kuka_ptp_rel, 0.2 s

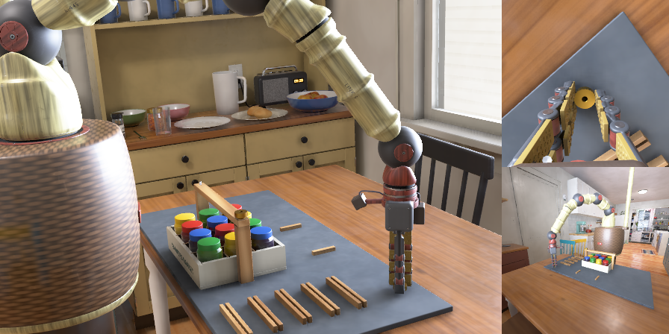R joints 14 62 28 55 1 34 13, 707 -165 37, 0 1 -100, -46 -89 0, 24. Torso joints 395. Camera 224 -1235 608, 17 95 -26, 98 -20 -7

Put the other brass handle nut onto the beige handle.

PTP_REL {A1 0.04, A2 -1.69, A3 0.21, A4 1.12, A5 0.00, A6 0.33, A7 -0.04}
GRIP(15.4)
